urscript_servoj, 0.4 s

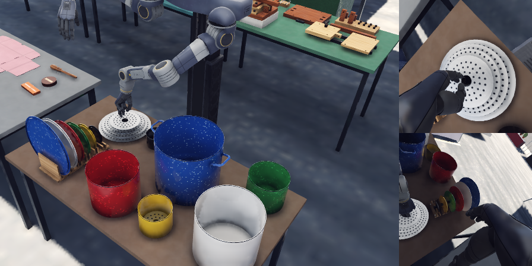R joints 88 97 -65 90 112 -89 -26, 398 -406 522, -11 -8 -99, 81 57 -14, 96, tips 15 -12 123, 21 106 124, 4 106 125, -13 107 122, -28 104 102. L joints -23 66 -107 62 68 -58 5, 319 -148 114, 8 51 -86, -5 86 50, 28, tips 23 -76 100, 23 -119 118, 4 -119 123, -10 -38 59, -21 -37 54. Torso joints 670. Base. Camera 1414 1074 1345, -63 -44 -64, -61 79 5
servoj([1.5353, 1.6976, -1.1336, 1.5789, 1.9479, -1.5549, -0.4560]) # right
rq_move(0) # right
set_thumb([0.015, -0.012, 0.123]) # right
set_index([0.021, 0.106, 0.124]) # right
set_middle([0.004, 0.106, 0.125]) # right
set_ring([-0.013, 0.107, 0.122]) # right
set_little([-0.028, 0.104, 0.102]) # right
servoj([-0.3943, 1.1479, -1.8636, 1.0806, 1.1937, -1.0175, 0.0825]) # left
rq_move(181) # left
set_thumb([0.023, -0.076, 0.100]) # left
set_index([0.023, -0.119, 0.118]) # left
set_middle([0.004, -0.119, 0.123]) # left
set_ring([-0.010, -0.038, 0.059]) # left
set_little([-0.021, -0.037, 0.054]) # left
set_torso([0.670])
set_base([0.000, 0.000, 0.0000])

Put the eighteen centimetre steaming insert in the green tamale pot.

servoj([1.5405, 1.6978, -1.1308, 1.5841, 1.9499, -1.5555, -0.4555]) # right
servoj([-0.3938, 1.1487, -1.8647, 1.0853, 1.1919, -1.0186, 0.0874]) # left
rq_move(180) # left
set_little([-0.020, -0.038, 0.054]) # left
set_base([-0.006, -0.002, 0.0127])
